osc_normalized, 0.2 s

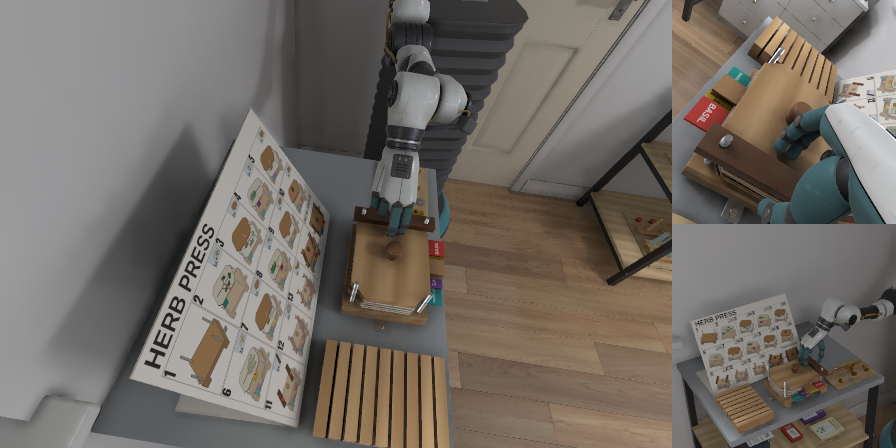R 635 -254 100, 1 2 -100, 98 -20 1, 47, tips 15 16 124, 24 78 126, 7 78 125, -10 40 65, -22 39 59. Base. Camera 1023 -430 608, -59 9 -80, 5 100 8

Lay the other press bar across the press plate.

[0.000, 0.001, 0.062, 0.000, 0.000, 0.000, 0.03, 0.000, 0.000, 0.000, 0.000, 0.000, 0.000, 0.000, 0.000, 0.000, 0.001, 0.000, 0.006, 0.000, 0.000, 0.000, 0.000, 0.000, 0.000]
